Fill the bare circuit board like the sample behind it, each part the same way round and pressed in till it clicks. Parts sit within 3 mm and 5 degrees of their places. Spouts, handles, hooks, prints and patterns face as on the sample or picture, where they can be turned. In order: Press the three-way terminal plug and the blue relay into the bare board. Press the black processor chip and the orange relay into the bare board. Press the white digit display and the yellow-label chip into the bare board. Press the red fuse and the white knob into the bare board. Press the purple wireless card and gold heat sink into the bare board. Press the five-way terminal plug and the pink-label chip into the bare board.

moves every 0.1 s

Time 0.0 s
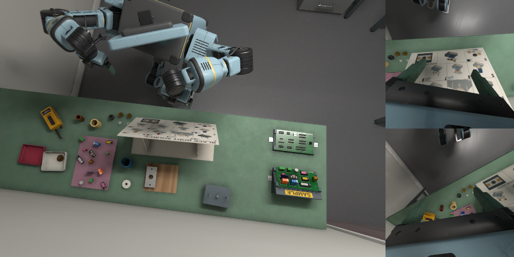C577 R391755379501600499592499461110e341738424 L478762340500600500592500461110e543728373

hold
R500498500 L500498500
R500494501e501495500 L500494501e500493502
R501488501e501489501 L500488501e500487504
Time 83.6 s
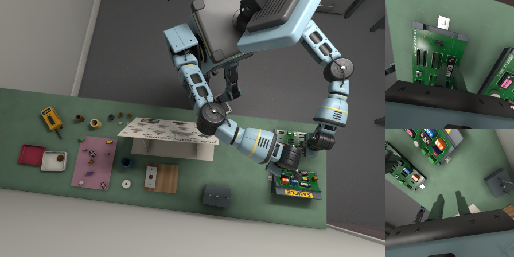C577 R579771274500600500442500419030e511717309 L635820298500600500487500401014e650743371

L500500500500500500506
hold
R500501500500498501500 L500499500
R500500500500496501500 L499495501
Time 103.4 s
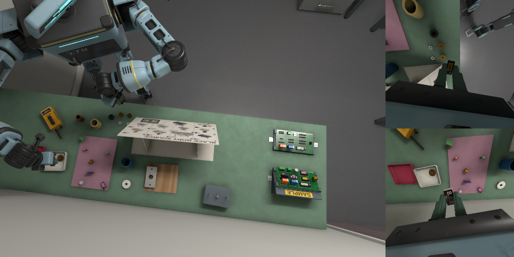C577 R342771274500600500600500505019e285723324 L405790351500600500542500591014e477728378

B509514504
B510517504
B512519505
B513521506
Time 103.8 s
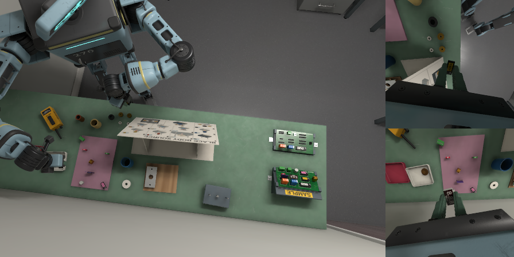C577 R352771272500600500600500507019e294723321 L414790350500600500541500591014e486728377

B514522507
B515524507
B517526507
B518528508
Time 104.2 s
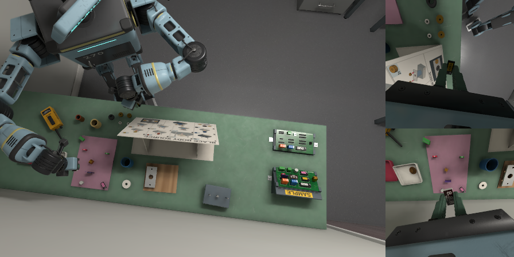C577 R365771269500600500600500508019e309723316 L425790348500600500539500592014e499728377

B518529509
B519531509
B521533509
B522534510
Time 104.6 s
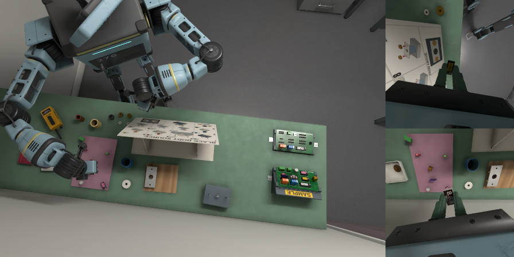C577 R387771265500600500599500511019e327723311 L445790346500600500537500593014e516728377

B522535510
B522536510
B523537511
B524538511
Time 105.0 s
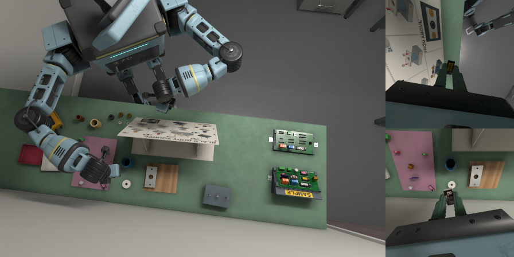C577 R411771262500600500599500515019e349723306 L466790344500600500534500594014e536728377

B524539511
B525540511
B525540512
B525540512
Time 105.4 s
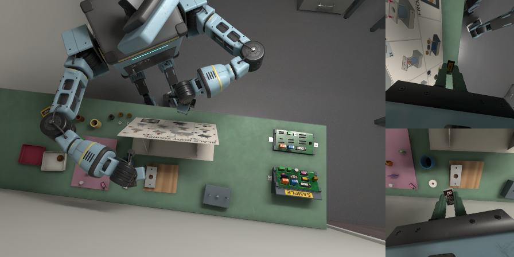C577 R437771259500600500598500518019e373723301 L489790343500600500530500595014e557728379

B526541512
B526541511
B525541511
B525541512
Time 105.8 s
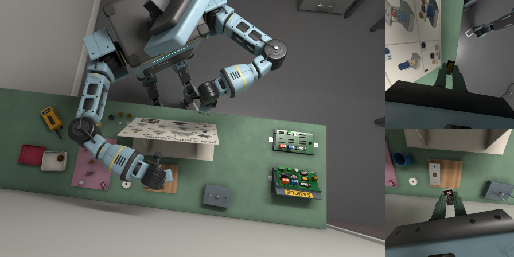C577 R463771256500600500598500521019e398723296 L512790342500600500527500596014e579728381

B525540512
B525540512
B525539511
B524538511
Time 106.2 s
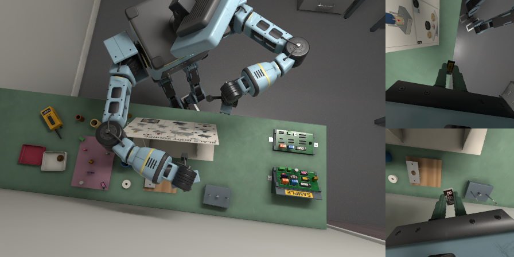C577 R490771255500600500597500525019e423723293 L535790343500600500524500597014e601728384

B524538511
B523538511
B523536510
B522535510
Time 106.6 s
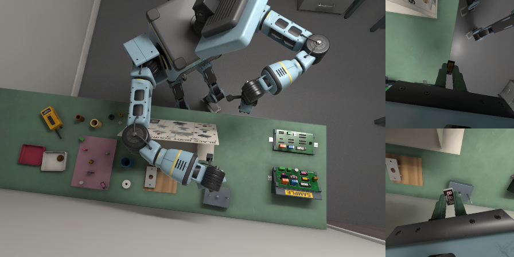C577 R514771255500600500596500528019e447723290 L557790344500600500520500598014e621728387

B521534510
B520532509
B520531509
B519529508
